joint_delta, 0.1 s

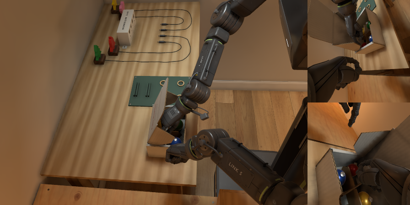R joints 35 12 -88 77 -7 -45 63, 448 69 65, 17 -1 -98, 82 56 14, 0, tips 27 66 79, 24 92 102, 4 34 54, -9 32 49, -19 31 46. L joints 3 56 -45 118 6 -52 6, 404 256 146, 27 45 -85, -68 71 16, 0, tips 28 -66 79, 24 -93 102, 5 -34 53, -9 -32 49, -19 -31 46. Torso joints 934. Base. Camera 344 646 983, 15 -61 -78, -99 -12 -10

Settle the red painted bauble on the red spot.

R492480509462487513516500t500500501i500500500m500500500r500500500l500500500 Lt500500500m500500500r500500500l500500500 B500500500
